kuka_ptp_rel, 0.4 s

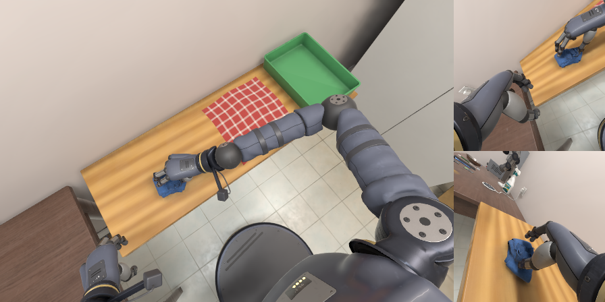R joints 62 38 -87 108 28 -24 41, 522 30 49, 27 38 -88, 50 72 47, 58, tips 15 11 127, 27 84 129, 8 83 129, -10 41 60, -22 40 54. L joints 73 71 -69 143 57 -80 64, 412 219 153, 0 0 -100, -99 13 0, 50, tips 15 -14 124, 24 -79 126, 6 -79 125, -10 -40 66, -21 -40 59. Torso joints 641. Base. Camera 283 5 751, 26 -23 -94, -68 -73 -1

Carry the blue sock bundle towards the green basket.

R: PTP_REL {A1 3.93, A2 3.24, A3 -1.09, A4 5.83, A5 4.47, A6 -6.80, A7 0.80}
R: GRIP(96.0)
R: SET_thumb({thumb_x -0.3, thumb_y -4.8, thumb_z -1.4})
R: SET_index({index_x -2.3, index_y 4.6, index_z -1.3})
R: SET_middle({middle_x -0.9, middle_y 4.2, middle_z -1.0})
R: SET_ring({ring_x 0.0, ring_y -0.2, ring_z 1.9})
R: SET_little({little_x -0.5, little_y 0.2, little_z 1.2})
L: PTP_REL {A1 -0.04, A2 0.09, A3 0.00, A4 -0.05, A5 0.01, A6 0.13, A7 -0.08}
